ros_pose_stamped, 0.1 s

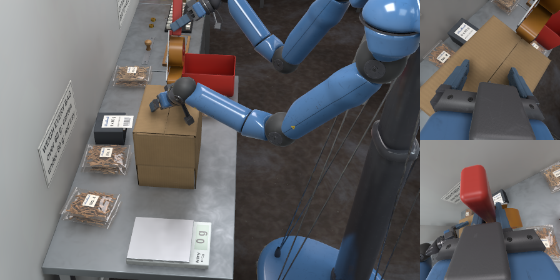R 591 -446 1215, 83 21 -51, -7 -88 -47, 26. L 612 -185 1062, 31 -63 -71, -90 -44 0, 90. Base. Camera 491 1254 2112, -2 -77 -64, -100 0 2
right_pose: {position: {x: 0.5912, y: -0.4463, z: 1.2150}, orientation: {x: -0.858, y: 0.144, z: -0.451, w: 0.199}}
right_gripper: {position: 0.0263}
left_pose: {position: {x: 0.6117, y: -0.1846, z: 1.0619}, orientation: {x: 0.785, y: -0.488, z: 0.325, w: 0.202}}
left_gripper: {position: 0.0900}
base: {forward: 0.0000, left: 0.0000, turn_left: 0.000}

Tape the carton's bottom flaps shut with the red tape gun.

right_pose: {position: {x: 0.5936, y: -0.4264, z: 1.2157}, orientation: {x: -0.864, y: 0.131, z: -0.453, w: 0.174}}
right_gripper: {position: 0.0000}
left_pose: {position: {x: 0.6102, y: -0.1845, z: 1.0527}, orientation: {x: 0.788, y: -0.488, z: 0.317, w: 0.199}}
base: {forward: 0.0000, left: -0.0001, turn_left: -0.001}
